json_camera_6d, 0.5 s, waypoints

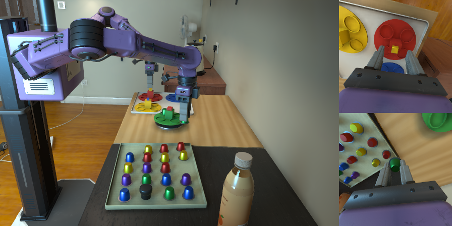R 57 11 925, -3 92 38, 34 -35 88, 26. L -111 -167 1439, -3 92 39, 0 -39 92, 56. Base. Camera 490, 3 -92 -38
{"right": {"position": [0.057, 0.011, 0.925], "rotation": [-0.941, -0.158, 0.299, 0.336, -0.348, 0.875], "gripper": 0.026}, "left": {"position": [-0.111, -0.167, 1.439], "rotation": [-1.000, -0.028, -0.015, -0.003, -0.386, 0.923], "gripper": 0.056}, "base": [0.000, 0.000, 0.000]}

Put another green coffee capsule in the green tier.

{"right": {"position": [0.046, -0.063, 1.100], "rotation": [-0.999, -0.026, -0.029, -0.017, -0.380, 0.925], "gripper": 0.024}, "left": {"position": [-0.111, -0.167, 1.439], "rotation": [-1.000, -0.028, -0.015, -0.003, -0.385, 0.923], "gripper": 0.056}, "base": [0.000, 0.000, 0.000]}
